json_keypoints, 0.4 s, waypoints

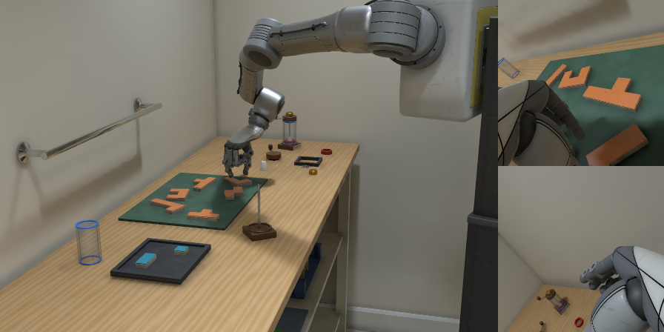R 293 -485 403, 70 55 -47, 57 -82 -10, 104, tips 9 -10 133, 25 112 135, 7 113 135, -11 113 131. L 664 28 54, 0 2 -100, -32 -95 -2, 20, tips 14 -25 134, 17 -76 135, 7 -47 80, -11 -44 71. Base. Camera -468 1495 600, 57 -77 -27, -81 -59 -1
{"right": {"points": [209.4, -550.0, 458.7, 257.6, -434.1, 408.9, 328.2, -535.0, 396.3], "thumb": [8.8, -10.0, 133.1], "index": [24.9, 112.2, 134.9], "middle": [6.5, 112.7, 135.3], "ring": [-11.4, 113.1, 131.3]}, "left": {"points": [663.0, 25.5, 174.1, 657.1, 8.5, 53.8, 670.1, 46.6, 54.5], "thumb": [14.3, -24.9, 134.2], "index": [16.7, -75.9, 134.9], "middle": [6.6, -47.0, 80.3], "ring": [-10.9, -43.8, 71.3]}, "base": [0.0, 0.0, 0.000]}

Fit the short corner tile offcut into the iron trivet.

{"right": {"points": [209.3, -549.8, 458.7, 257.7, -434.0, 408.9, 328.2, -534.9, 396.4]}, "left": {"points": [671.4, 22.6, 170.7, 665.3, 4.8, 50.3, 678.8, 44.3, 51.0], "thumb": [13.8, -24.2, 134.2], "index": [16.5, -77.3, 135.0], "middle": [6.6, -47.2, 80.6], "ring": [-10.9, -43.8, 71.5]}, "base": [0.0, 0.2, 0.000]}
